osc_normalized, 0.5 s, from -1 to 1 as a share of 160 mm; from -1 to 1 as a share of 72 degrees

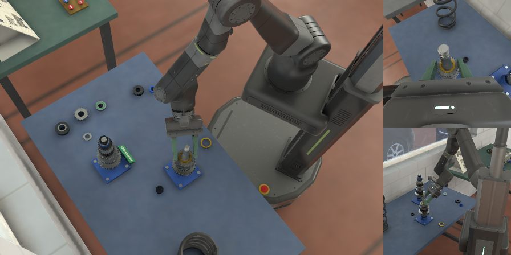R 233 420 158, -41 58 -71, 82 57 0, 51. Base. Camera 85 864 1397, 13 -39 -91, -89 -46 7

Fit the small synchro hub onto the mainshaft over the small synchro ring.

[0.344, -0.199, 0.138, 0.001, 0.000, -0.028, 0.08, 0.000, 0.000, 0.000]
